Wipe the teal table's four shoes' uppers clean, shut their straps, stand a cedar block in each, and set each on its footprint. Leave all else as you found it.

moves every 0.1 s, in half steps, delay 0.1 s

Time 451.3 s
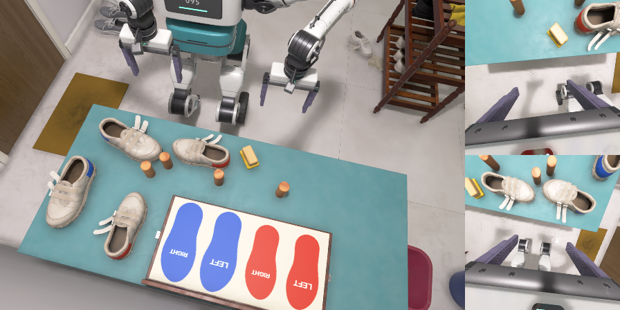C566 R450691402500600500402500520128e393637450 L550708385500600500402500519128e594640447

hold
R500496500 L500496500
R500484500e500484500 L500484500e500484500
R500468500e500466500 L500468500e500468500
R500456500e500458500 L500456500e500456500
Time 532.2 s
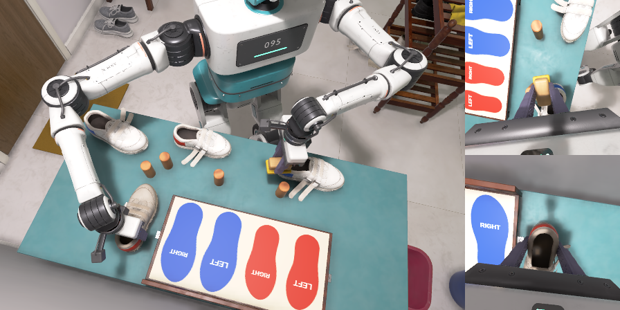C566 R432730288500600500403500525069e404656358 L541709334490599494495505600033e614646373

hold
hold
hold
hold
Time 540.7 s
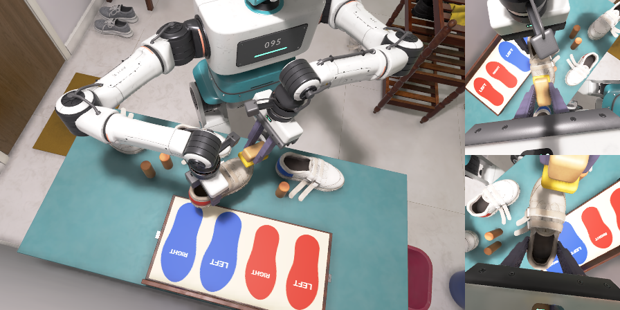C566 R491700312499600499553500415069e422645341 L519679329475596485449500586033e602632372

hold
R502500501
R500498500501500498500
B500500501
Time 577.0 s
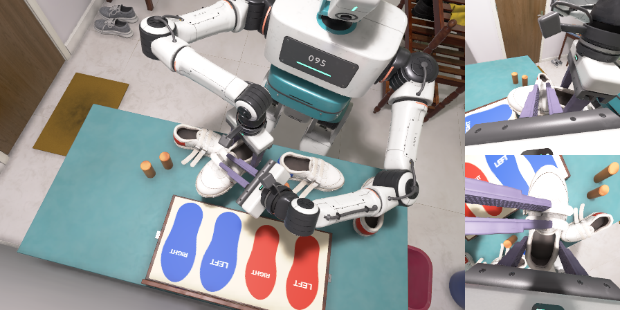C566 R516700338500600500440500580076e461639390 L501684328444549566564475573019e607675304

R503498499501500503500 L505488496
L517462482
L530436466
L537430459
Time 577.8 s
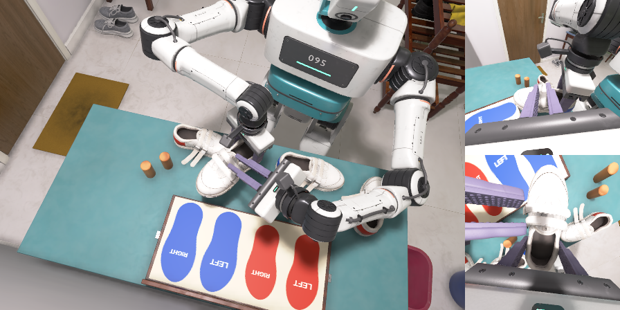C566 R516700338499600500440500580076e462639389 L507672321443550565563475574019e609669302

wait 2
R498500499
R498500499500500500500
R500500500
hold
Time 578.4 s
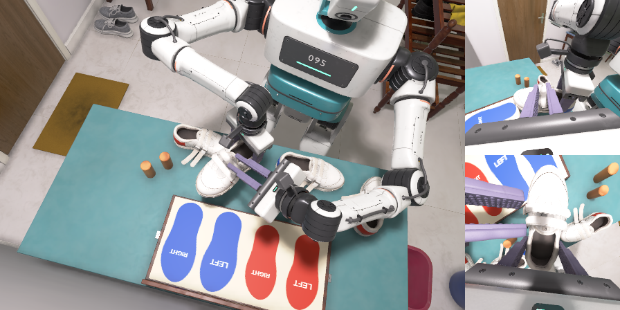C566 R516700338500600500440500580076e462639389 L507672321443550566563475573019e609669302

hold
R480498507500498500500 L508508502488508505500e508494498
R456496517 L518516508474516513540
R423492530500496500500 L535528515456530521540
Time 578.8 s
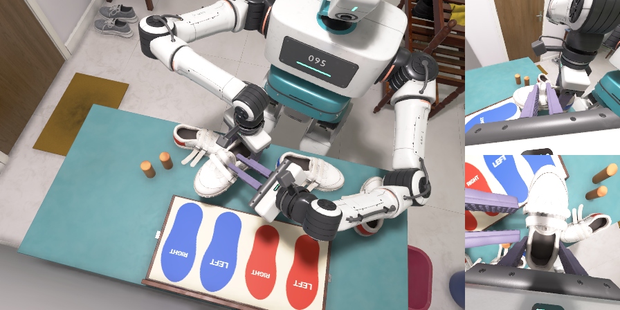C566 R513700339500600500440500580076e461639391 L508673322444552565567482572019e610668302

R399490542499494502500 L550540521440544529540
R385490546499494502500e451510596 L555548524433554529540
R382492546499494502500e462510593 L558548523433560526540
R381490545501494503500e470510591 L559546522435564526540
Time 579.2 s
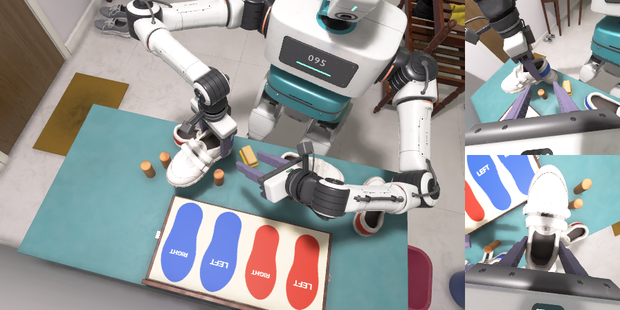C566 R491698348501600499436501577076e451642407 L518682326452568555586524544068e616670301

R382490546501494503500e478508589 L559546522439566523522
R382490546501494503500 L560546524442570518500
R382490546501494503500 L561546523444574514500e517496498
R382490546501494503500 L559546522448578512500e513492498
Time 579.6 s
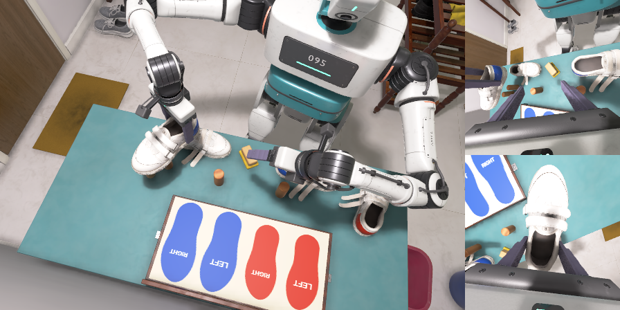C566 R466697358500600500433500574076e445644427 L531692331465584541587546481098e621670301

R383496545499494502500 L559544522451580509500
R391518542499494502500 L559544522454582504500
R406546537 L559542522456582501500e501492498
R439578523501498503500 L559542522461584496500e506470494
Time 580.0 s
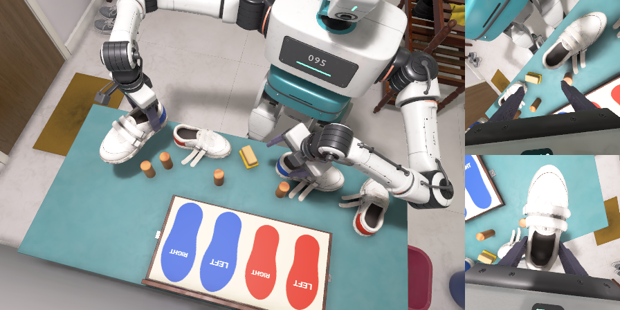C566 R441699368501600500430501571076e445648440 L544702336479595524553531422098e624670301

R472600509501498503500 L560540520464586494500e503468495
R493606501 L558538519469582490500e495466497
R501600498 L552536518475576488500e489472499
R501574498 L539526513484556488500e492474498
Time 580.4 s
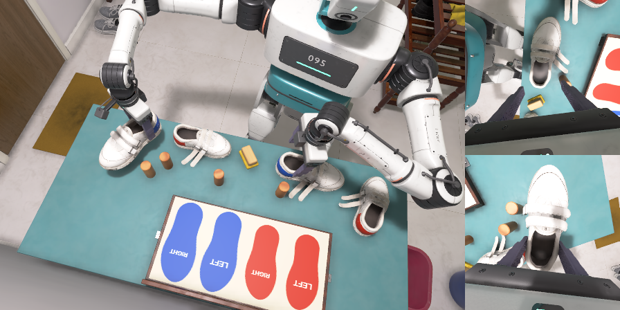C566 R435720370500600501429499570076e444653444 L557710340494600506496506400098e624663300

R501546498 L525516509491536491500e495474497
R501518498 L511506504496516495500e493480501
R500504500
L500500500500500500500
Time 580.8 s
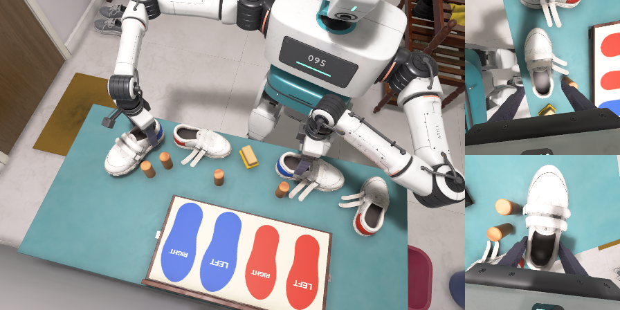C566 R435729370500600500429500570076e444656444 L561713342500600500473500404098e622658299

hold
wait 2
R500496500
R500496500
hold
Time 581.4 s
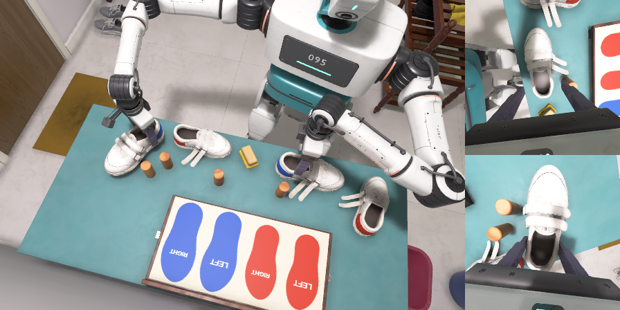C566 R435729370500600500429500570076e444656444 L561713342500600500473500404098e622658300

hold
R500514500 L500514500
R500528500 L500534500
R501530498 L500556500
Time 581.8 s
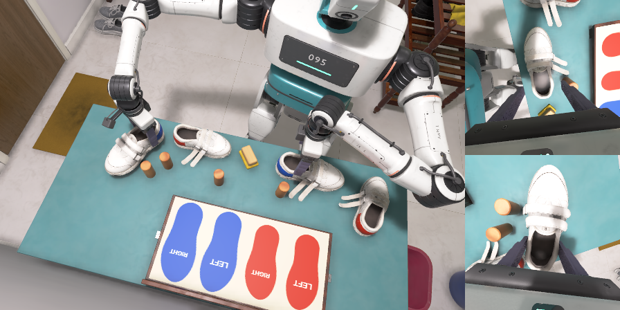C566 R435731370500600500429500570076e444656444 L561716342500600500473500404098e622659300

R501522498 L500570500
R500512500 L500572500
L500564500
R500498500 L500544500
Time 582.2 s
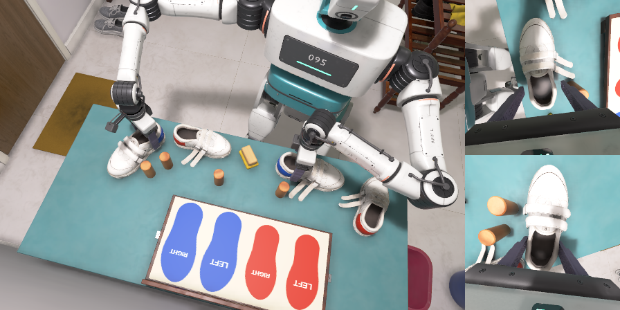C566 R435735370500600500429500570076e444657444 L561730342500600500473500404098e623667300

L502526501
L500512500
hold
hold
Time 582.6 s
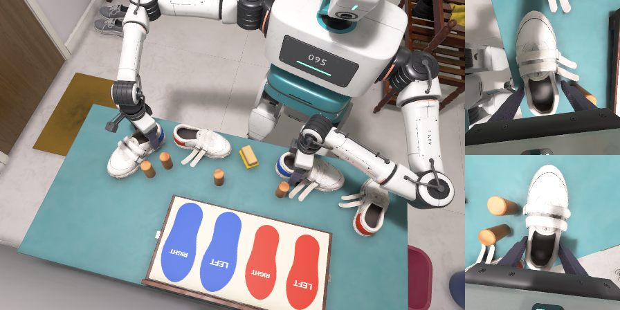C566 R435735370500600500429500570076e444657444 L561735342500600500473500404098e624671301

R500500500500500500523 L502500501500500500460
L500500500500500500460
L500500500500500500460
hold
L500500500500500500460
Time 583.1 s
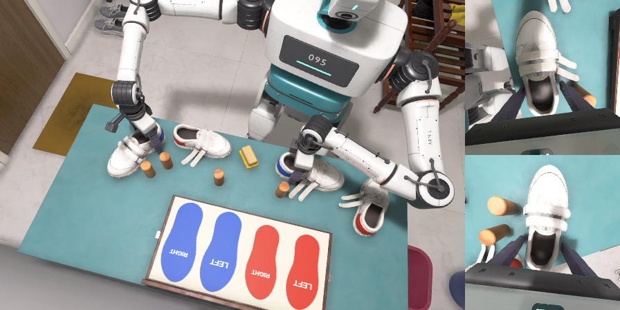C566 R435735370500600500429500570099e444657444 L561736342500600500473500404079e624671301

L500500500500500500490
L500500500500500500490
L500500500500500500490
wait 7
R500502500
hold
hold
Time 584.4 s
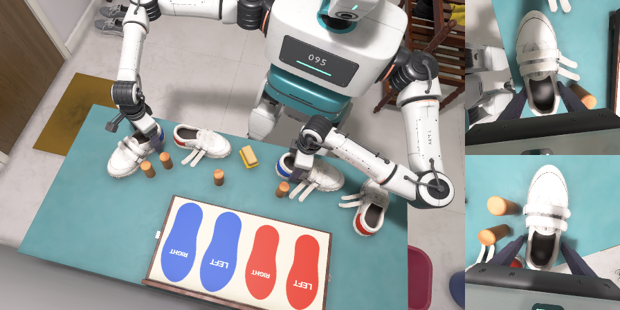C566 R435736370500600500429500570099e444657444 L561736342500600500473500404076e624671301

hold
R500480500 L500480500
R500456500 L500456500
R500422500 L499426497499494502500
R501398498498502499460 L496404495501486503500
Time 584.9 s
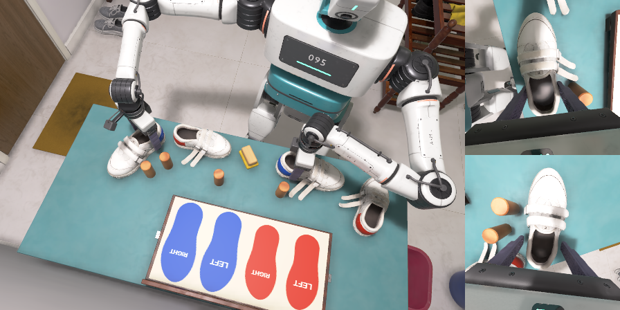C566 R435731370500600500429500570099e444656444 L561731342500600500473500404076e624668300

R507386492497518496460 L489404487504464505500
R514388487495538493460 L480420478508440507500
R523398476493562487500 L474440472511428509500e520470497
R529414468492582482460e502474485 L474456472511424509500e522480501
